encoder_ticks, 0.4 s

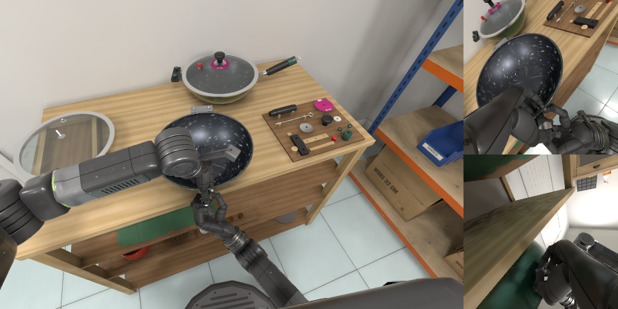R joints -8 -1 -23 72 -23 56 -96, 387 5 58, 79 -1 61, 3 100 -1, 0, tips 17 36 106, 20 54 108, 7 44 76, -10 41 68, -21 40 61. L joints 60 24 -79 109 49 -86 74, 367 -1 84, -35 -6 -93, -93 16 34, 49, tips 15 -17 124, 21 -78 125, 4 -84 125, -12 -75 121, -28 -90 109. Torso joints 385. Base. Head -10 52. Camera 64 -12 630, 60 -11 -79, -17 -98 0
1952,2036,1785,2870,1785,2686,951,0,17,36,106,20,54,108,7,44,76,-10,41,68,-21,40,61,2727,2317,1146,3289,2601,1073,2892,49,15,-17,124,21,-78,125,4,-84,125,-12,-75,121,-28,-90,109,385,0,0,2048,1935,2640

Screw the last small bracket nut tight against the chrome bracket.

1953,2036,1785,2870,1785,2686,952,4,15,33,106,21,59,108,7,44,75,-10,41,68,-21,40,61,2726,2317,1146,3288,2603,1073,2891,34,15,-25,123,21,-73,125,3,-80,125,-12,-75,122,-28,-90,109,385,0,0,2048,1935,2640
